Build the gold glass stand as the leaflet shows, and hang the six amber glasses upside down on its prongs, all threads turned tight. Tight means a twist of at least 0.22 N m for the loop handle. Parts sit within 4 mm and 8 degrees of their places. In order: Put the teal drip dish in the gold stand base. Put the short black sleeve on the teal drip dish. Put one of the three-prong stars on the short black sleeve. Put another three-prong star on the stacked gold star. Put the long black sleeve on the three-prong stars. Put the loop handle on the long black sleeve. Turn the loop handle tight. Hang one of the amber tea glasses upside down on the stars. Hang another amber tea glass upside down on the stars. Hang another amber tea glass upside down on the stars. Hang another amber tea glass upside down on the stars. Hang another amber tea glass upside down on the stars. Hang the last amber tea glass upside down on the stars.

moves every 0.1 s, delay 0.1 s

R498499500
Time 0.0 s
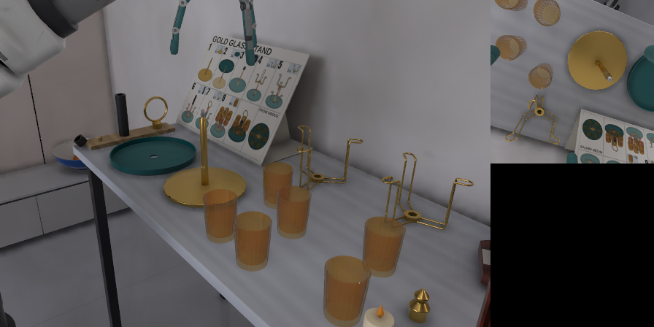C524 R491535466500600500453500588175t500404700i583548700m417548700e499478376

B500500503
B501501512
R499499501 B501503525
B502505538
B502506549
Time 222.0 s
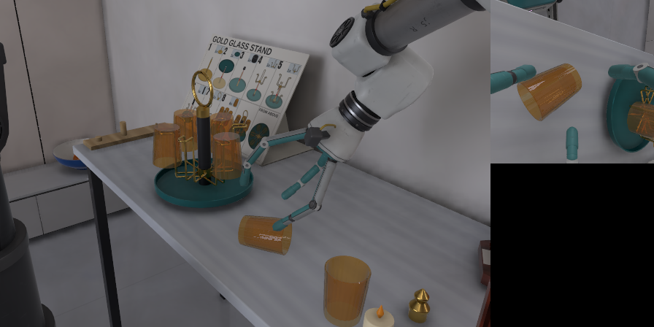C524 R511590423447583518475464590094t500446700i546527699m454526700e561477336

R475492514492478458500
R476495514491478457500
R476498513489477458500
R476502512486477459500e470532605
R477508511483477460500e456529612
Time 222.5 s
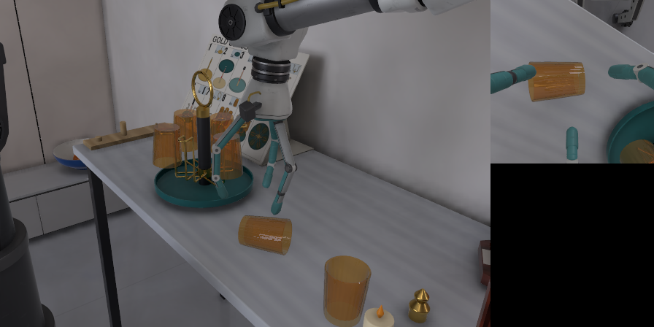C524 R504589426497600497438500578094t500446700i546527699m454526700e559487360

R479514510479477460500e442528612
R480518508476478462500e428521610
R480520507474480464500e417512605
R482519507475483468500e413504592
R486516506479486473500e419502571
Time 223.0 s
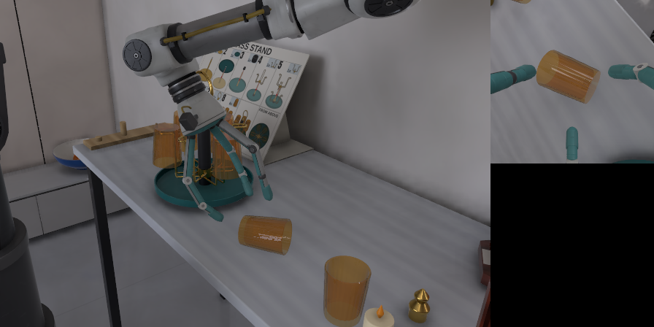C524 R500594429551583477432555548094t500446700i546527699m454526700e536497405

R489512505484490480500e436505546
R492508502489493487500
hold
R498501499497498497500
hold
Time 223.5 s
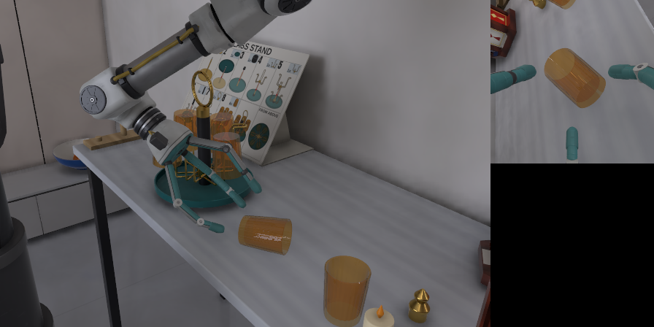C524 R497598430574559469445580523094t500446700i546527699m454526700e511499425

hold
hold
R502504498t500501500i498499500m502499500
R506509496500499501500t500505500i496497500m504498500
R510513494i496497500m504498500
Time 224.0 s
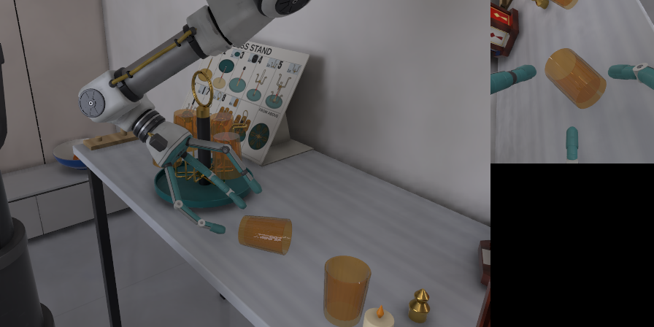C524 R498599430575559470446581522090t500448700i544526699m456525700e511500425

R512514493t500505500i496497500m504498500
R512514493t500501500i499500500m501499500
R511513495t500511498i486492498m514492498
R510512495t500502500i498499500m502499500
R509511496t500511499i488493499m512493499
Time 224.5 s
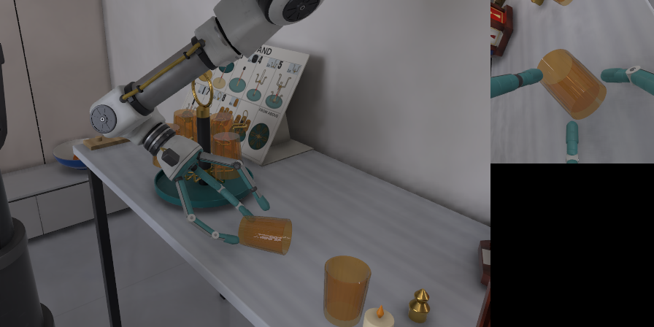C524 R503604428575559470445581522068t500458699i534520698m466520699e513502423

R506508497t500497501i505503501m495503501
hold
Ri507505501m493504501
R499499499t500498500i503502500
Ri501500500m499500500
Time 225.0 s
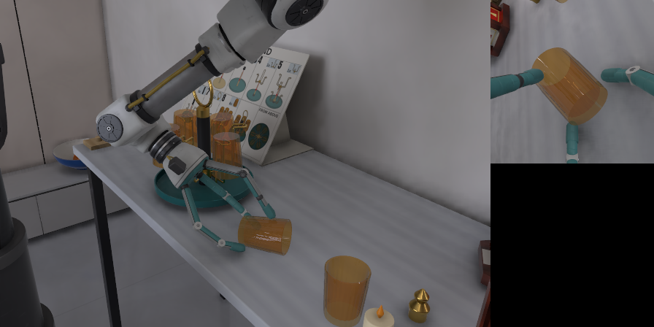C524 R505607427575559470445581522076t500456700i539523700m461522700e514503421

hold
hold
Rt500505500i495498500m505498500
hold
Rt500505500i495498500m505498500
Rt500505500i496497500m505497500
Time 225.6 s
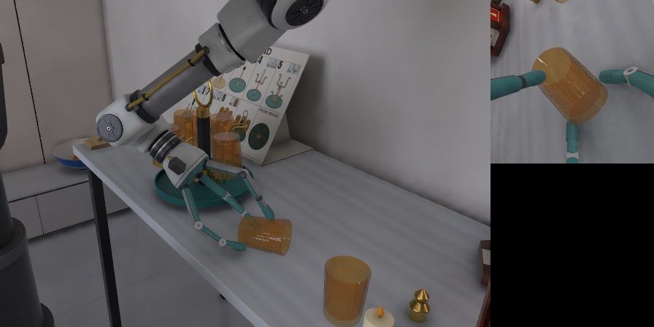C524 R505607427575559470445581522069t500459700i535521700m465520700e514503421

Rt500501500i496497500m505497500
Ri496497500m505497500
Ri501500500m505497500
Rt500504499i496498499m504498499
Rt500511498i487493497m511494497
Rt500517496i478488494m518490494
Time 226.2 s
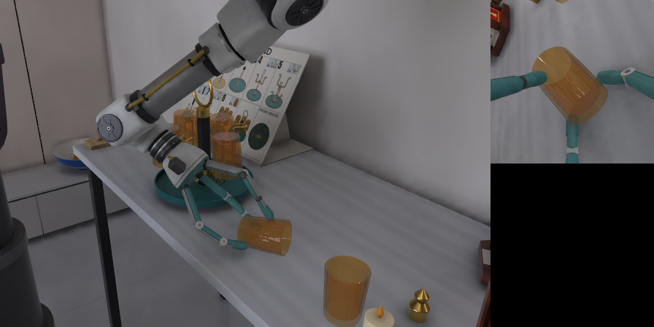C524 R505607427575559470445581522061t500461699i533519700m471517700e514503421

Rt500517497i476486494m521488494
Rm521489494
Rm521490494
hold
Rm522491494
hold
R499498499
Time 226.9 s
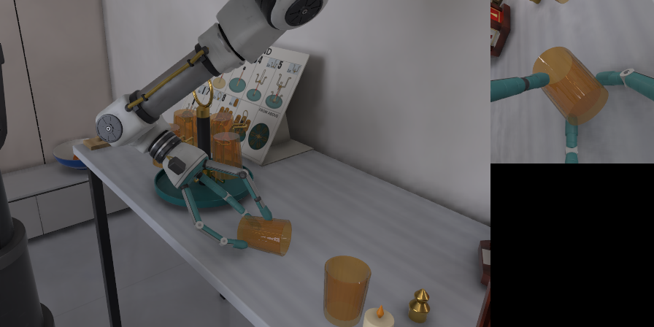C524 R505607427575559470445581522057t500464699i532518699m472516699e513504421

R499490499i478487494m522491494
R499479500501500501500
R497462501506503502500
R495447503512507503500t500509498i476489494m522493494e530464497
R492433506523513505500t500506499i475491494m523493494e536445498
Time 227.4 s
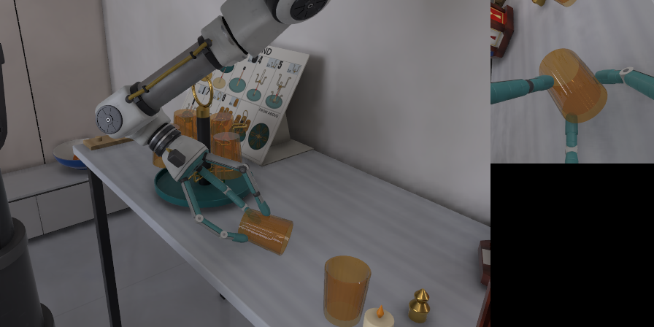C524 R505602427574560471445580523052t500471698i533517699m473515699e516500421

R490424507532519507500m523494494e542435493
R488420508538524509500i475492494e546436483
R486419508540527511500m524495494e544432478
R485421509539529512500i475492494e542437472
R483425511538530514500t500505499i474492494e537447468
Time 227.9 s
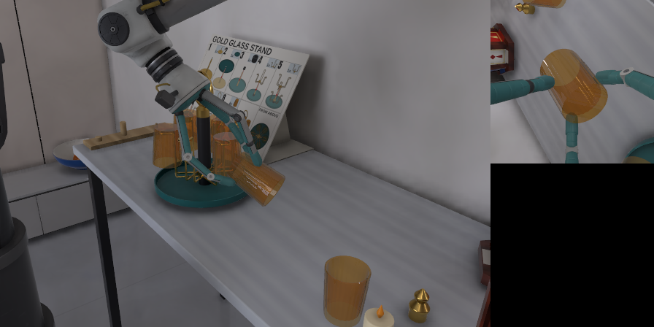C524 R500575431561577483449555566052t500471698i533518699m473515699e533477417

R477437515536532516500i474493494e532465467
R470451521534533518500t500504499m524495493e524482472
R463468528532533519500m524496494e513497483
R456483533531534521500i474493494e507510490
R452495536529534522500t500503500m524497494
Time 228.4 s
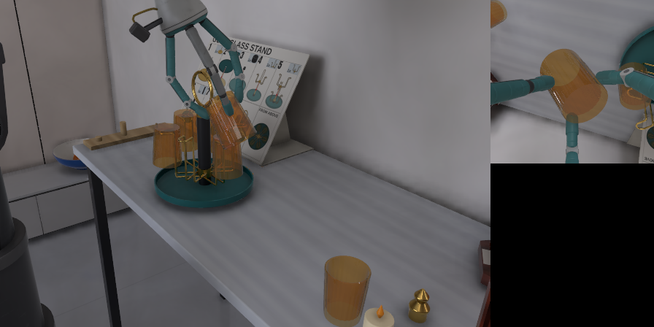C524 R490552439539592504480504598052t500471698i533518699m473516699e544463406

R450502537528534524500i473494494
R456509537524531523500e498541495
R464514535520526521500
R479516530513518514500
R492515524t501502499i473495494
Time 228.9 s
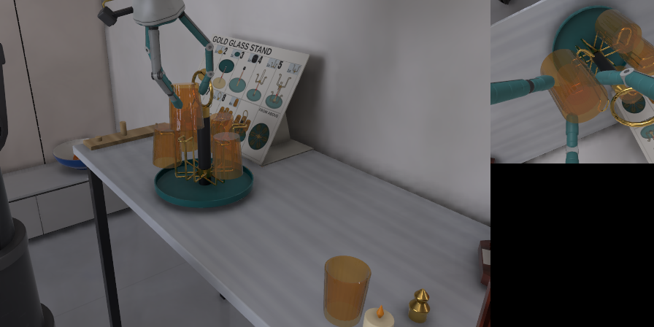C524 R470554457516595528532469589052t500470698i532518699m473516699e543478406

R499510515
hold
Rt501502500i472495494
R499499499501500500500t501502500
Rt501502500
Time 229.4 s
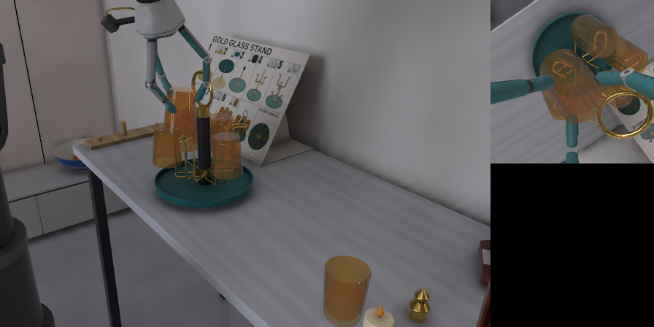C524 R469558462514594531538467586053t500470698i532519699m473516699e542480405

Rt501502500
Rt501502500
R499502499501499499500t501502500
R498509500503499497500t501502500
R498518499504499496500t501502499i473494493
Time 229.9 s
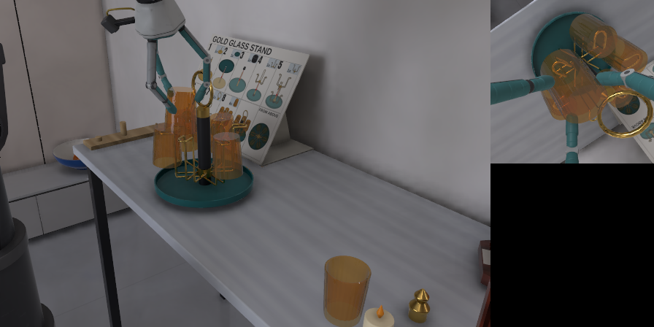C524 R469558462514594531538466586053t500470698i532519699m472516699e542480405

R498525499505500496500t501502499
R499530499504500496500t501502500m524496494
R499532500t501501500e496518497
R499530500t501502500e497515497
R499527500t501502500e498512496
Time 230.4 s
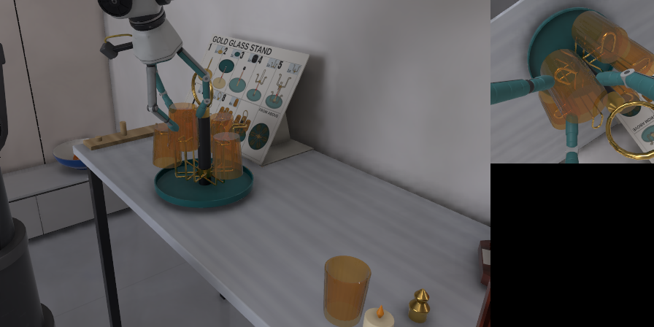C524 R469568463518592536536460584053t500470698i532519699m472515699e540488405

R498523499t501502500e500511495
R499520498t501502500e499510495
R498516499t501502499e500508496
R498513499t501502499
R498509500t501502500
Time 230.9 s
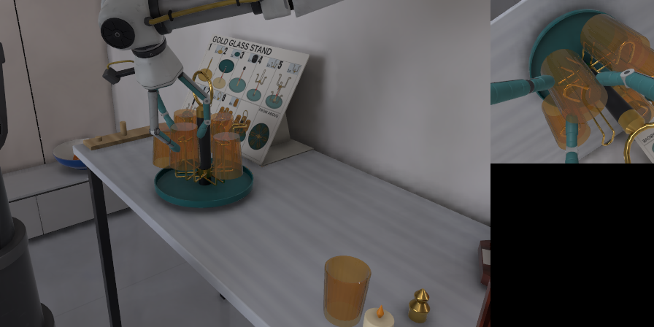C524 R469578463518591536536459584053t500470699i532519699m472515699e538492405

Rt501502500
R499501500t501502500
Rt501502499
Rt501502499
Rt501502500
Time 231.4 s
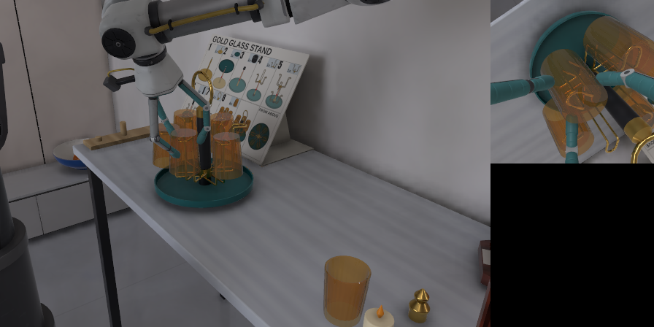C524 R469581463518591536535459584053t500470698i532519699m472515699e538494404

Rt501501500i480494496m517496496
Ri493499499m506499499
Rt500500499i500501500m500501500
Rt500499500i501501500m499501500
Rt500498500i501501500m499502500
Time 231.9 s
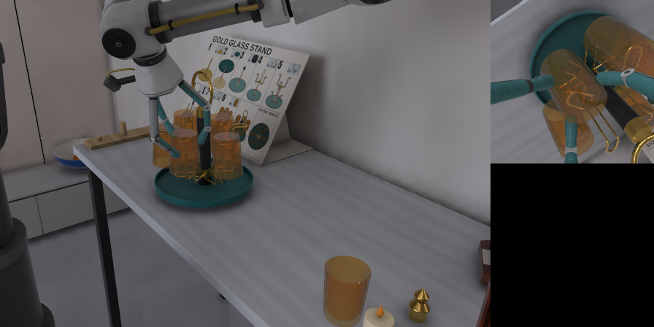C524 R469581463518591536535459584055t500470698i533520699m471515699e538494404

Rt500497500i502501500m499502500
Rt500493500i505503500m495504500
Rt500490501i506503500m493505500
Ri503502500
Rt500496501i500499500
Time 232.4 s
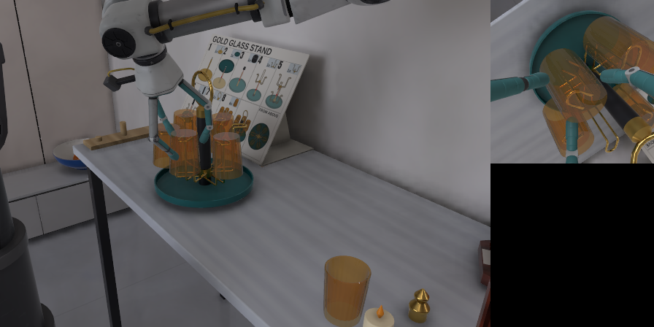C524 R469580463518591536535459584069t500462698i538522699m466520699e538494404

Ri498499500
Rt500499500
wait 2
R498490498t500501500i499499500m502499500
R498479498t500510499i488493498m512493498
R499463498499499501500t500502500i498499500m502499500e510479499
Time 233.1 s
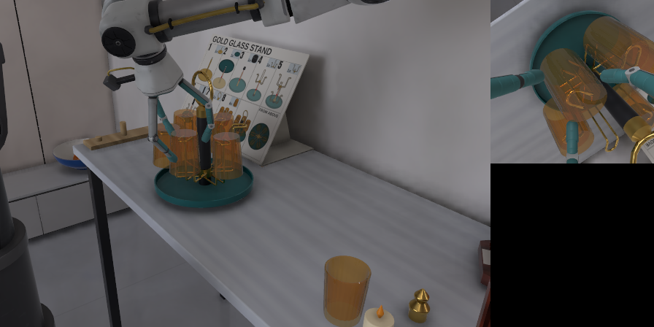C524 R469579463518591536535459584071t500458699i537521699m464521699e538494404

R502450498498498502500t500509499i489494498m510494498e515469496
R512438500496493505500t500496501i504502501m495503501e526455484
R524432502494489507500e537446468
R540434506493484510500e545441448
R553443508492480512500t500499500
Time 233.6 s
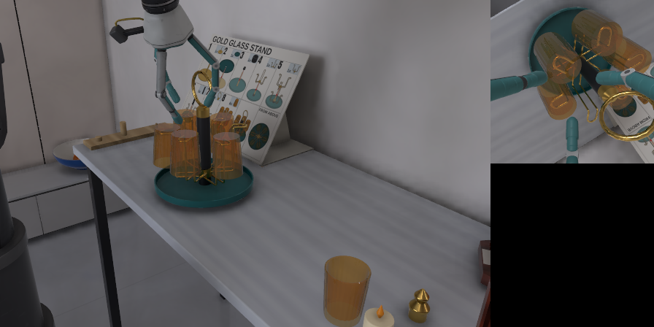C524 R473558463511594533531465588066t500460700i534520699m466520699e545481401

R564465511492479514500
R568489512493478515500
R562516511495480515500
R551534510497481514500
R538547507498483512500
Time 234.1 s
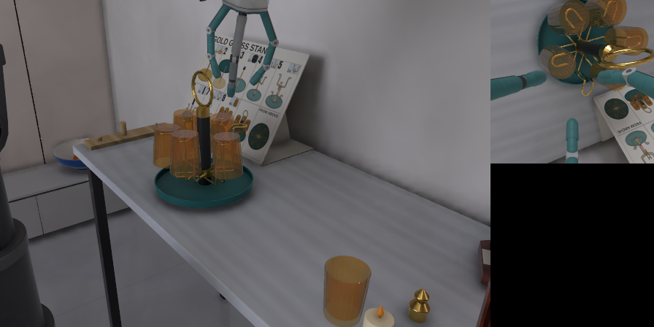C524 R497551466484596523510478597067t500460700i535520700m465520699e559466376

R528552505498485510500e500516494
R522554504499487509500e497517503
R518552503499488508500
R512547502500491506500
R507540501
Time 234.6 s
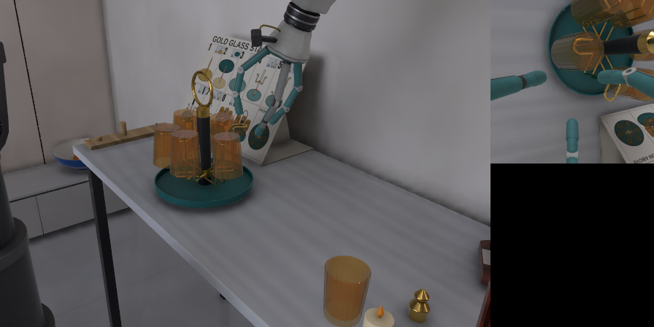C524 R507571468466593516493481598067t500460700i535520700m465520699e559473373

R502532500500498501500
R500525499
R499515499
R499507499
hold
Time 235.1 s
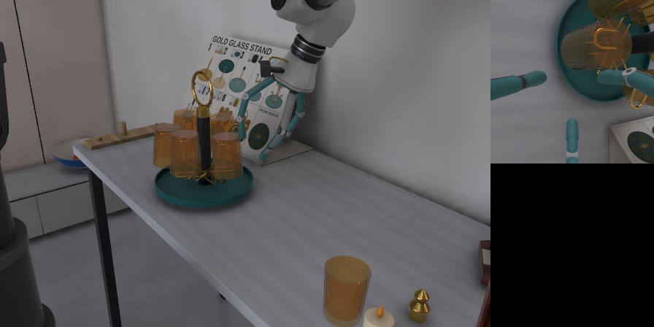C524 R508583468463592515491481598067t500460700i535520700m465520699e557479376

hold
hold
R496499498
R493499497500499499500
R490498496
R490498496
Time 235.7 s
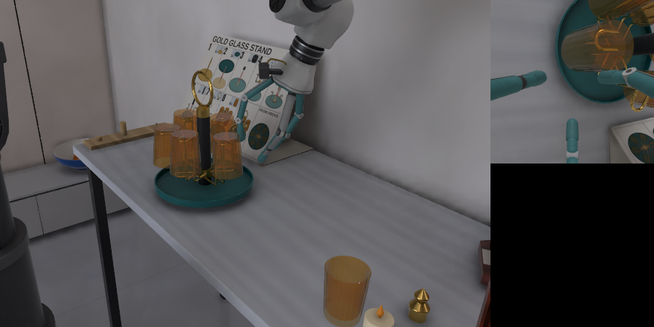C524 R507584467464592515490481598067t500460700i534520700m465520699e557479376

R497497499
R505496502
R508490503
R505483502
R501476501e504487495
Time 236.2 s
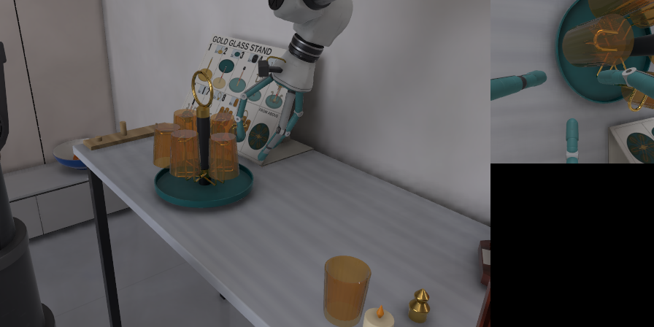C524 R508582468464592514490481598067t500460700i535520700m465520699e557479376

R499474500
R499480500
R499489499500500500500
hold
hold
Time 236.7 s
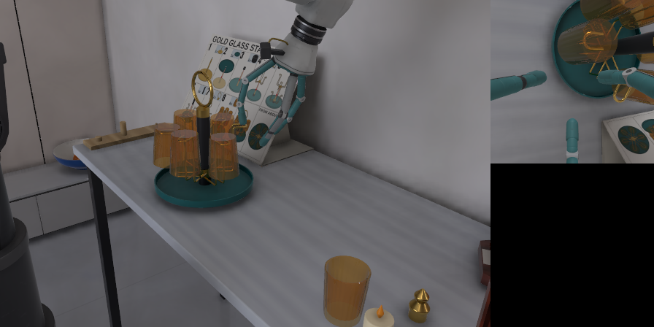C524 R508575468464592515490480598067t500460700i535520700m465520699e558475375

hold
R497499507500495500500
R496499516500490499500
R493499530500481498500
R492499542499473498500
R490498552499465499500
